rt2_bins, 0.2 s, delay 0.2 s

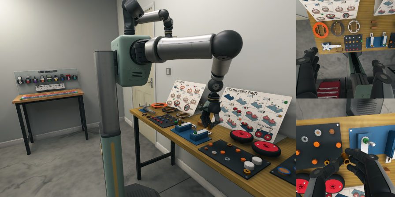R 413 -312 117, -1 8 -100, -15 99 8, 10, tips 0 -13 144, 23 8 145, 0 14 147, -23 9 145. L 431 224 529, 0 0 -100, 0 -100 0, 126, tips 0 76 145, 23 -74 147, 0 -74 147, -23 -74 147. Base. Camera -208 -980 495, 34 91 -24, 93 -36 -3

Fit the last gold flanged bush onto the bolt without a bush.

0 119 147 132 128 128 128 255 128 128 128 128 128 128 128 128 128 128 128 128 128 129 128 128 128 128 0 128 128 128 128 128 128 128 128 128 128 128 128 128 128 128
